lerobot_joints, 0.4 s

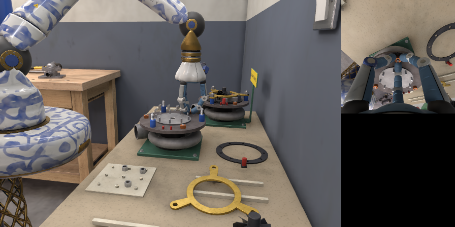R joints -54 39 -39 96 29 56 60, 497 212 99, -1 0 -100, 56 -83 -1, 11, tips 0 -14 146, 11 6 146, -12 7 146. Torso joints 522. Base. Camera 580 -574 317, -17 94 -28, 98 18 1
{"j1.pos": -53.8, "j2.pos": 38.7, "j3.pos": -39.4, "j4.pos": 96.4, "j5.pos": 29.1, "j6.pos": 55.8, "j7.pos": 59.7, "grip.pos": 8, "thumb_x.pos": 0.0, "thumb_y.pos": -13.9, "thumb_z.pos": 145.8, "index_x.pos": 11.1, "index_y.pos": 6.0, "index_z.pos": 145.8, "middle_x.pos": -11.8, "middle_y.pos": 6.7, "middle_z.pos": 145.7, "t1.pos": 522.1, "forward.pos": 0.0, "left.pos": 0.0, "turn_left.pos": 0.0}

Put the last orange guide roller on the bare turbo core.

{"j1.pos": -53.8, "j2.pos": 38.7, "j3.pos": -39.3, "j4.pos": 96.4, "j5.pos": 29.1, "j6.pos": 55.8, "j7.pos": 59.5, "grip.pos": 11, "thumb_x.pos": 0.0, "thumb_y.pos": -16.3, "thumb_z.pos": 146.1, "index_x.pos": 13.3, "index_y.pos": 7.2, "index_z.pos": 146.0, "middle_x.pos": -14.4, "middle_y.pos": 7.9, "middle_z.pos": 146.2, "t1.pos": 522.1, "forward.pos": 0.1, "left.pos": -0.1, "turn_left.pos": 0.0}
